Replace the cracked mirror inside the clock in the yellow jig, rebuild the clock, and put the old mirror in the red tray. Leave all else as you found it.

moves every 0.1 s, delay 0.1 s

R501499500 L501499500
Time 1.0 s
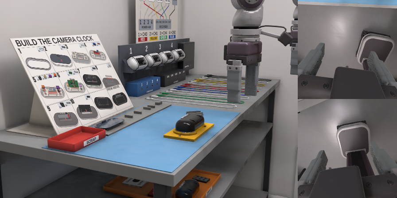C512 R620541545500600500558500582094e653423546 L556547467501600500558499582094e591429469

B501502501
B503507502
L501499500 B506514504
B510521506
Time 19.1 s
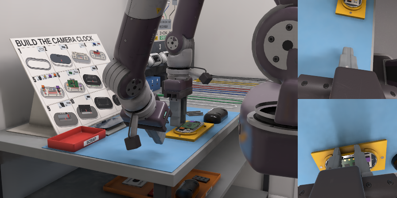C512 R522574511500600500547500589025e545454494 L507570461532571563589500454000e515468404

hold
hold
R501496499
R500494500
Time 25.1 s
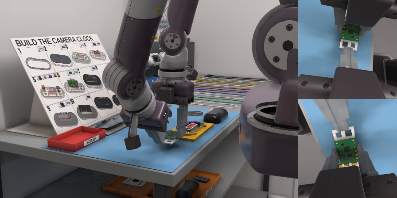C512 R515571474500600501411500546041e541449470 L507570461532571563589500454000e515468404

R500514497
R501509499
R501504500
hold
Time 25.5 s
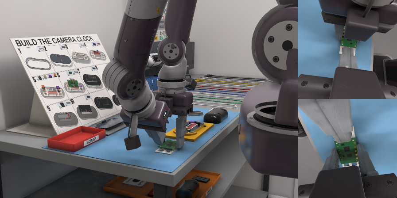C512 R514577473500600500411500546041e536454469 L507570461532571563589500454000e515468404

hold
hold
L502501502
L504504504
L507509506
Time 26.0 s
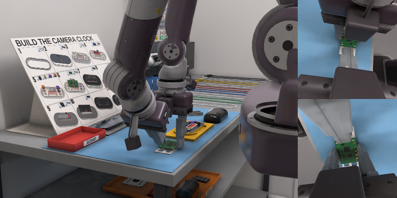C512 R514577473500600500411500546041e536454470 L508570462532571563589500454000e515469404

L508512507
L506510505
L503508502
R500501500500500500500 L501506500
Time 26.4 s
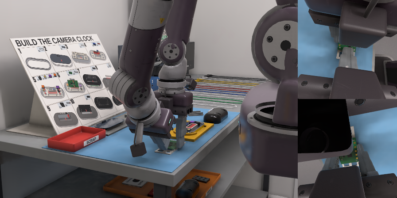C512 R514577473500600500411500546041e536454470 L510575464532571563589500454000e515472407

R500500500 L501504500
R500499500
R500497500
R500496500 L501503499
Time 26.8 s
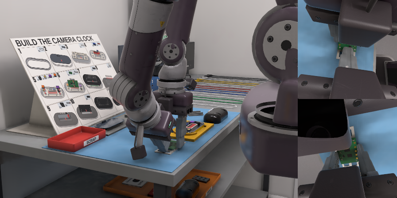C512 R514576473500600500411500546041e536454470 L510576464532570563589501454000e514473407

R501495500 L501503499499500500500
R501497500
hold
hold
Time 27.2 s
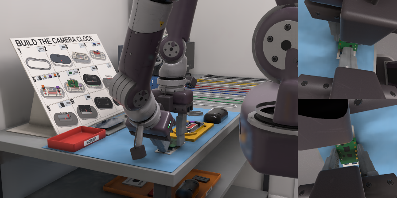C512 R514575473500600500411500546041e537453470 L510576464532570563589501454000e514473407

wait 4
R502498502 L501500499
R502496504 L501498498
R502491504 L499494495
R500486504 L497489491
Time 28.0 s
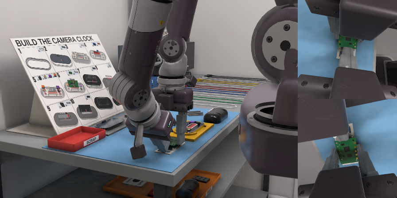C512 R514574474500600500411500545041e537452470 L510576464532571563589500454000e514473407

R496487512 L494483483499500501500
R492492524 L491479474497500501500
R486496540 L488476465494500502500
R481499552 L487475458491500504540
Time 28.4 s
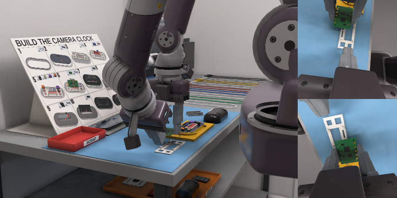C512 R512570482500600499411500546041e540450473 L506568455531573561589500454000e515467401

R481500554 L487474455490500505540
R483501550 L487474454490500505540
R488507536e497507514 L489477458490501504540e508472483
R493514521 L490481464491501503540
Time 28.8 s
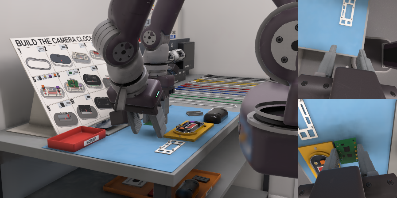C512 R504570503500600499411501546041e537454486 L500557437525582551589501455061e521454391

R497518509 L493486474494500502518
R499517503 L496491484496500501500
R501511500 L499496492
R501506499
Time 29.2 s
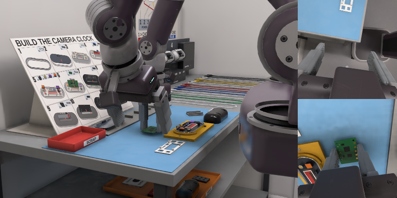C512 R503577507500600500411500546041e534460490 L497552427523586545589500455094e523447386

R501502499
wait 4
L501499500
hold
hold
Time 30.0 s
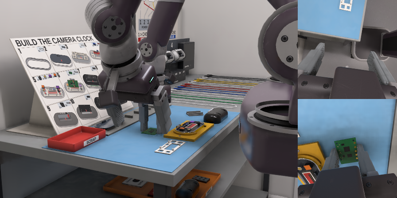C512 R503578507500600500411500545041e533461490 L497552427523587545589500455094e523447386

hold
R501502499500500500514
R501502499500500500505
hold
hold
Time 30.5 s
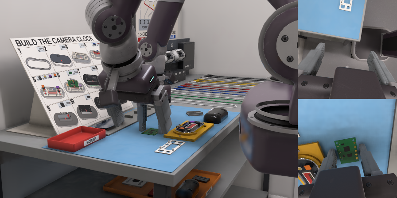C512 R503578507500600500411500545046e533461490 L497552427523587545589500455094e523447386

R501498500
R501493500
R500483500 L501499500
R501475499500501500500
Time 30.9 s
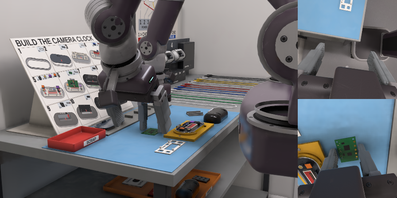C512 R503576507500600500411500545046e534460490 L497552427523587545589500455094e523447386

R505476500500506499500
R509485503499514497500
R515494505498523495478
R521498507498532493500
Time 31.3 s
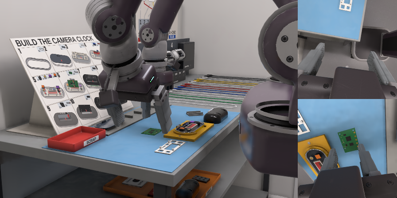C512 R506568508503600499418503558046e538455488 L497552427523587545589500455094e523447386

R526499508499537491500
R528500509500540490500
R528500509502541489500
R528499509503541488500
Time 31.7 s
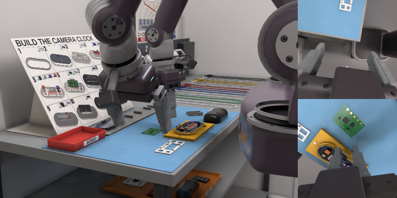C512 R516568511513599493462511592024e541455492 L497552427523587545589500455094e523447386

R527499509504539488500
R527500509505538487500
R525500507505535488500
R520500506505528490500
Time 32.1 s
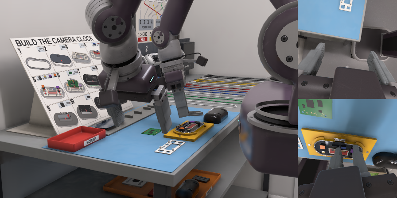C512 R528568515525596487521507598024e542456497 L497552427523587545589500455094e523447386

R514502504504519493500
R508505502502510496500
R504505500501504498500
hold
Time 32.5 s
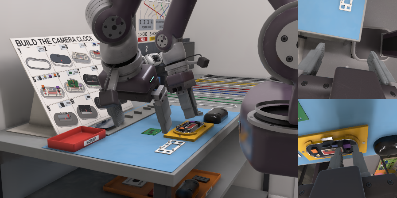C512 R533570516530594484544501590024e543458500 L497552427523587545589500455094e523447386

hold
hold
R503501498500500500496
R506502497
R506504497500501500500
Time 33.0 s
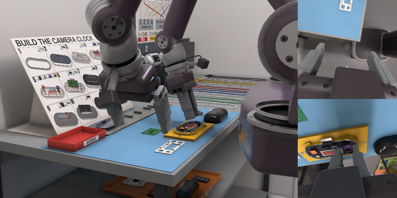C512 R533570516530594485545500589020e543458500 L497552427523587545589500455094e523447386

R503505497
R502504498
hold
hold
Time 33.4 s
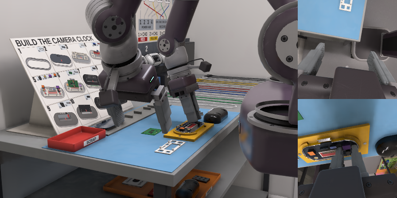C512 R535572515530594484546500589020e542459501 L497552427523587545589500455094e523447386

R500499500500500500492
hold
hold
R501494499
